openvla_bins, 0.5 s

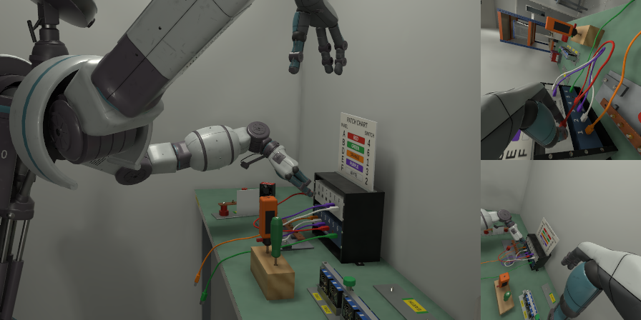R 162 -206 1124, -2 98 19, 69 -13 72, 119, tips 21 -14 152, 30 130 154, 6 130 155. L 220 102 1698, 69 69 24, -23 -11 97, 0, tips 21 -43 153, 24 -72 155, 9 -56 79. Base. Camera 1470, 2 -98 -19

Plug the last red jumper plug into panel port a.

128 128 128 128 128 128 255 128 128 128 128 128 128 128 128 128 136 128 130 128 128 128 0 128 128 128 128 128 128 128 128 128 128 128 128
